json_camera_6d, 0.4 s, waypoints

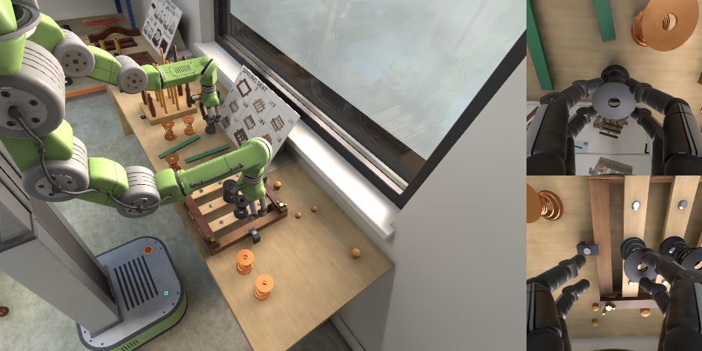R -48 103 946, -11 64 76, -55 -67 49, 68, tips 18 -42 147, 18 42 148, -18 42 147, -18 -42 146. L -242 -259 1301, -9 66 75, -55 -66 51, 23, tips 19 19 145, 18 -20 145, -18 -21 145, -18 21 145. Base. Camera 911, 9 -66 -75
{"right": {"position": [-0.048, 0.103, 0.946], "rotation": [-0.825, 0.367, -0.429, -0.554, -0.675, 0.488], "gripper": 0.068, "thumb": [0.018, -0.042, 0.147], "index": [0.018, 0.042, 0.148], "middle": [-0.018, 0.042, 0.147], "ring": [-0.018, -0.042, 0.146]}, "left": {"position": [-0.242, -0.259, 1.301], "rotation": [-0.832, 0.363, -0.419, -0.547, -0.661, 0.513], "gripper": 0.023, "thumb": [0.019, 0.019, 0.145], "index": [0.018, -0.020, 0.145], "middle": [-0.018, -0.021, 0.145], "ring": [-0.018, 0.021, 0.145]}, "base": [0.000, 0.000, 0.000]}

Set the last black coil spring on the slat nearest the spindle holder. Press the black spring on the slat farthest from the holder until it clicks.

{"right": {"position": [-0.061, 0.075, 0.942], "rotation": [-0.831, 0.363, -0.421, -0.548, -0.662, 0.511], "gripper": 0.068, "thumb": [0.018, -0.042, 0.146], "index": [0.018, 0.042, 0.147], "middle": [-0.018, 0.042, 0.147], "ring": [-0.018, -0.042, 0.146]}, "left": {"position": [-0.221, -0.238, 1.211], "rotation": [-0.832, 0.364, -0.419, -0.547, -0.661, 0.513], "gripper": 0.007, "thumb": [0.018, -0.004, 0.134], "index": [0.018, 0.015, 0.128], "middle": [-0.018, 0.014, 0.128], "ring": [-0.018, -0.014, 0.128]}, "base": [0.000, 0.000, 0.000]}
